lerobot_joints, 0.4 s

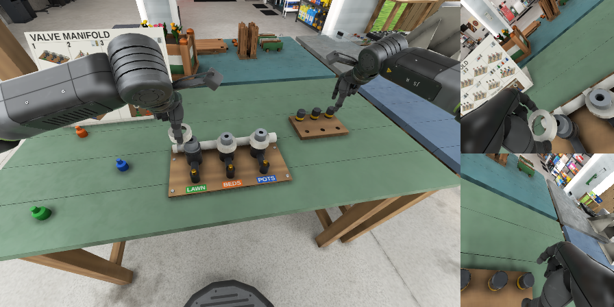R joints 110 50 -104 63 -104 60 -139, 671 -449 84, 0 0 -100, 92 -40 0, 45, tips 15 6 124, 15 88 126, 6 44 74, -10 40 66, -22 39 59. L joints 102 31 -78 112 62 -98 81, 504 81 134, 0 0 -100, -100 -10 0, 34, tips 15 -13 124, 15 -79 125, 7 -45 63, -10 -43 56, -22 -41 51. Torso joints 210. Base. Head -6 41. Camera 140 -10 443, 66 -7 -75, -10 -100 1
{"right_j1.pos": 110.0, "right_j2.pos": 50.2, "right_j3.pos": -104.5, "right_j4.pos": 62.9, "right_j5.pos": -103.9, "right_j6.pos": 60.1, "right_j7.pos": -138.6, "right_grip.pos": 47, "right_thumb_x.pos": 14.6, "right_thumb_y.pos": 5.9, "right_thumb_z.pos": 124.2, "right_index_x.pos": 15.4, "right_index_y.pos": 87.7, "right_index_z.pos": 125.8, "right_middle_x.pos": 6.3, "right_middle_y.pos": 43.8, "right_middle_z.pos": 74.0, "right_ring_x.pos": -9.9, "right_ring_y.pos": 40.0, "right_ring_z.pos": 65.9, "right_little_x.pos": -21.6, "right_little_y.pos": 38.9, "right_little_z.pos": 59.3, "left_j1.pos": 102.5, "left_j2.pos": 31.3, "left_j3.pos": -78.2, "left_j4.pos": 111.6, "left_j5.pos": 62.4, "left_j6.pos": -98.0, "left_j7.pos": 80.7, "left_grip.pos": 36, "left_thumb_x.pos": 15.1, "left_thumb_y.pos": -12.6, "left_thumb_z.pos": 124.5, "left_index_x.pos": 15.4, "left_index_y.pos": -79.3, "left_index_z.pos": 125.5, "left_middle_x.pos": 6.6, "left_middle_y.pos": -44.5, "left_middle_z.pos": 63.0, "left_ring_x.pos": -10.0, "left_ring_y.pos": -43.2, "left_ring_z.pos": 55.5, "left_little_x.pos": -21.8, "left_little_y.pos": -41.4, "left_little_z.pos": 51.2, "t1.pos": 210.2, "forward.pos": 0.0, "left.pos": 0.0, "turn_left.pos": 0.0, "pan.pos": -5.7, "tilt.pos": 41.2}

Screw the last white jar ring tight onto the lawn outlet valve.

{"right_j1.pos": 109.5, "right_j2.pos": 49.9, "right_j3.pos": -104.4, "right_j4.pos": 61.7, "right_j5.pos": -103.6, "right_j6.pos": 59.4, "right_j7.pos": -139.7, "right_grip.pos": 47, "right_thumb_x.pos": 14.3, "right_thumb_y.pos": 5.8, "right_thumb_z.pos": 124.2, "right_index_x.pos": 15.4, "right_index_y.pos": 87.5, "right_index_z.pos": 125.8, "right_middle_x.pos": 6.3, "right_middle_y.pos": 43.8, "right_middle_z.pos": 74.1, "right_ring_x.pos": -10.0, "right_ring_y.pos": 40.7, "right_ring_z.pos": 65.3, "right_little_x.pos": -20.8, "right_little_y.pos": 39.5, "right_little_z.pos": 59.4, "left_j1.pos": 102.0, "left_j2.pos": 27.5, "left_j3.pos": -79.5, "left_j4.pos": 110.1, "left_j5.pos": 61.0, "left_j6.pos": -97.9, "left_j7.pos": 83.2, "left_grip.pos": 20, "left_thumb_x.pos": 15.3, "left_thumb_y.pos": -27.9, "left_thumb_z.pos": 123.2, "left_index_x.pos": 16.1, "left_index_y.pos": -64.2, "left_index_z.pos": 123.5, "left_middle_x.pos": 6.6, "left_middle_y.pos": -44.3, "left_middle_z.pos": 63.4, "left_ring_x.pos": -10.2, "left_ring_y.pos": -43.5, "left_ring_z.pos": 55.3, "left_little_x.pos": -21.4, "left_little_y.pos": -41.4, "left_little_z.pos": 51.2, "t1.pos": 209.4, "forward.pos": 0.1, "left.pos": 0.0, "turn_left.pos": 0.0, "pan.pos": -5.7, "tilt.pos": 41.2}
